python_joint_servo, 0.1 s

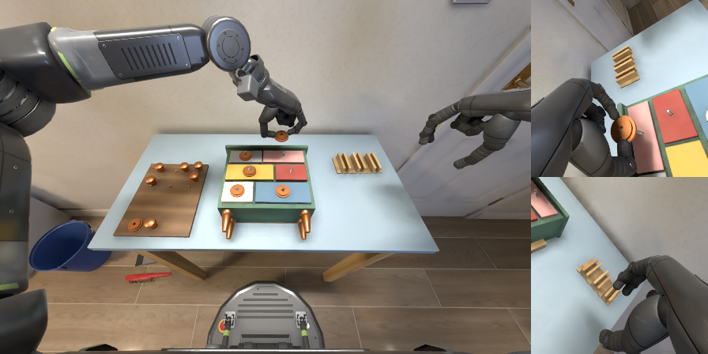R joints 150 88 -110 123 99 -81 19, 381 -346 229, 0 0 -100, 94 33 0, 55, tips 15 12 125, 24 81 125, 6 82 125, -10 40 66, -22 39 59. L joints 117 23 -99 91 117 -53 -13, 483 -42 176, -1 0 -100, -22 97 0, 17, tips 17 -24 107, 18 -67 108, 6 -45 63, -10 -43 56, -22 -42 51. Torso joints 212. Base. Head 0 46. Camera 133 -3 469, 60 0 -80, 0 -100 0
right.servo_j([2.612, 1.535, -1.912, 2.153, 1.721, -1.420, 0.326])
right.gripper.move(0.055)
right.move_thumb(0.015, 0.012, 0.125)
right.move_index(0.024, 0.081, 0.125)
right.move_middle(0.006, 0.082, 0.125)
right.move_ring(-0.010, 0.040, 0.066)
right.move_little(-0.022, 0.039, 0.059)
left.servo_j([2.048, 0.410, -1.726, 1.596, 2.042, -0.923, -0.235])
left.gripper.move(0.017)
left.move_thumb(0.017, -0.024, 0.107)
left.move_index(0.018, -0.067, 0.108)
left.move_middle(0.006, -0.045, 0.063)
left.move_ring(-0.010, -0.043, 0.056)
left.move_little(-0.022, -0.042, 0.051)
torso.move(0.212)
base.move(0.000, 0.000, 0.000)
head.move(0.001, 0.800)

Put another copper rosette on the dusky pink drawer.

right.servo_j([2.612, 1.533, -1.912, 2.154, 1.721, -1.419, 0.328])
right.move_thumb(0.015, 0.011, 0.125)
right.move_little(-0.021, 0.039, 0.059)
left.servo_j([2.038, 0.377, -1.744, 1.589, 2.002, -0.888, -0.185])
left.gripper.move(0.002)
left.move_thumb(0.018, -0.037, 0.102)
left.move_index(0.020, -0.054, 0.101)
left.move_little(-0.021, -0.042, 0.051)
